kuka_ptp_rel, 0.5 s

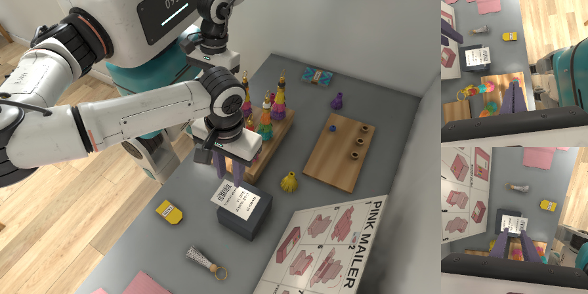R joints 113 48 -113 114 -79 79 -28, 416 -211 215, 0 -1 -100, -100 0 0, 33. L joints 109 13 -101 127 95 -60 24, 256 -53 216, 0 -26 -97, -100 0 0, 1. Torso joints 405. Base. Camera 610 -468 773, -37 46 -81, 84 54 -8

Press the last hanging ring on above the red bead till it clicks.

L: PTP_REL {A1 -0.69, A2 -0.57, A3 -0.99, A4 0.02, A5 -1.65, A6 0.46, A7 0.68}
L: GRIP(0.0)
